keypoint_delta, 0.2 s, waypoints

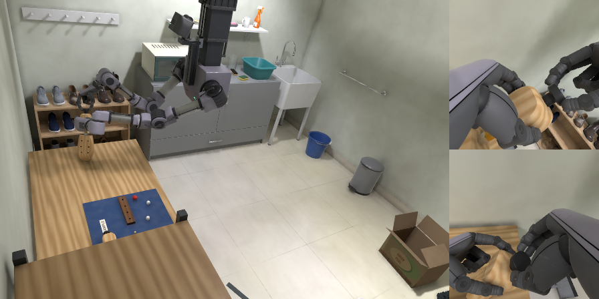R -648 910 1625, 8 90 -42, -100 8 -2, 30, tips 15 23 124, 22 68 126, 5 69 126, -12 43 56, -28 41 51. L -640 963 1594, -11 36 93, 99 -4 13, 50, tips 15 -14 125, 23 -79 125, 5 -79 125, -12 -43 56, -28 -40 51. Base. Camera 1200, 10 54 84, 98 -18 0

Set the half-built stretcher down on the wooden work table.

R500475516516500503485501499t500493500i501510499m500510499r500498504l500499504 L500500499485500499515499503t503465491i499518497m500517495r500500500l500500500 B500500500
